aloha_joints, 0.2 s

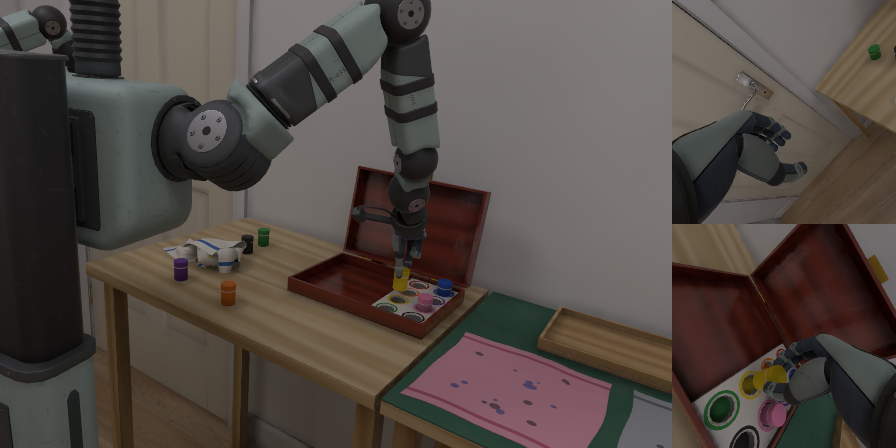R joints 150 33 -33 126 -22 12 -53, 412 -380 88, 0 -1 -100, 99 13 0, 22, tips 13 21 105, 20 55 105, 5 57 105, -9 36 47. L joints 159 81 50 113 77 -7 -68, 438 382 260, 0 0 -100, -98 20 0, 36, tips 13 -15 104, 18 -64 105, 4 -64 105, -10 -64 102. Torso joints 690. Base. Camera -525 -651 470, 87 39 -30, 43 -90 8
[2.771, 1.414, 0.875, 1.975, 1.344, -0.123, -1.194, 0.45, 0.013, -0.015, 0.104, 0.018, -0.064, 0.105, 0.004, -0.064, 0.105, -0.010, -0.064, 0.102, 2.618, 0.576, -0.569, 2.192, -0.379, 0.201, -0.932, 0.27, 0.013, 0.021, 0.105, 0.020, 0.055, 0.105, 0.005, 0.057, 0.105, -0.009, 0.036, 0.047, 0.690, 0.000, 0.000, 0.000]

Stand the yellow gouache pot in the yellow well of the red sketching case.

[2.772, 1.415, 0.875, 1.976, 1.346, -0.122, -1.194, 0.46, 0.013, -0.014, 0.104, 0.018, -0.065, 0.105, 0.004, -0.064, 0.105, -0.010, -0.064, 0.102, 2.577, 0.605, -0.559, 2.177, -0.389, 0.226, -0.957, 0.09, 0.013, 0.033, 0.102, 0.019, 0.051, 0.104, 0.005, 0.050, 0.103, -0.008, 0.036, 0.047, 0.690, 0.000, 0.000, 0.000]
